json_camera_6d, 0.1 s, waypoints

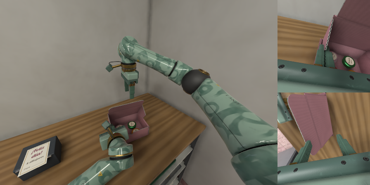R -50 0 486, -4 86 51, -42 -48 77, 68. L -145 180 481, -43 -10 90, 89 -23 40, 2. Base. Camera 483, 0 -90 -44
{"right": {"position": [-0.050, 0.000, 0.486], "rotation": [-0.909, 0.185, -0.374, -0.416, -0.477, 0.774], "gripper": 0.068}, "left": {"position": [-0.145, 0.180, 0.481], "rotation": [-0.167, -0.967, -0.191, 0.889, -0.231, 0.396], "gripper": 0.002}, "base": [0.000, 0.000, 0.000]}

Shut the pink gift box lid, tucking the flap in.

{"right": {"position": [-0.050, 0.000, 0.487], "rotation": [-0.910, 0.183, -0.372, -0.413, -0.480, 0.774], "gripper": 0.068}, "left": {"position": [-0.146, 0.181, 0.482], "rotation": [-0.170, -0.968, -0.183, 0.888, -0.232, 0.398], "gripper": 0.000}, "base": [0.000, 0.000, 0.000]}
